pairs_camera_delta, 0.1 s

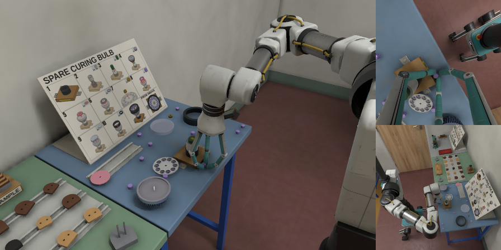R 56 124 923, -6 80 60, -4 60 -80, 11, tips 0 -14 199, 8 4 199, -11 8 199. Base. Camera 644, 0 -82 -57

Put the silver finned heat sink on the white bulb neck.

position x=+8 y=+3 z=-5 grip=-3 thumb thumb_x=+0 thumb_y=+2 thumb_z=+0 index index_x=+0 index_y=+0 index_z=+0 middle middle_x=+2 middle_y=-3 middle_z=-1 | base forward=+0 left=+0 turn_left=+0.0
